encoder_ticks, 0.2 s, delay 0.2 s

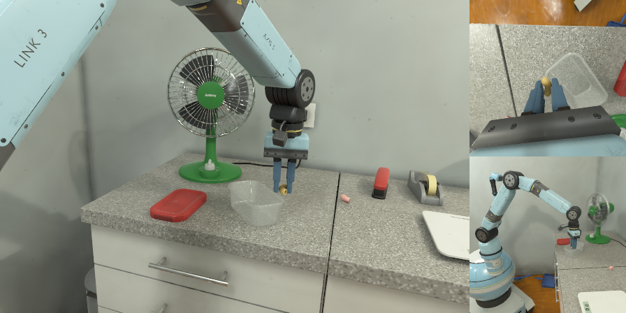R joints -28 34 -5 89 3 57 -34, 805 298 963, 0 0 -100, -84 55 0, 18. Camera 363 -319 1243, 44 86 -27, 89 -45 4
1727,2434,1992,3058,2084,2698,1657,18

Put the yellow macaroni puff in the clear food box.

1683,2412,1995,3094,2081,2686,1651,16
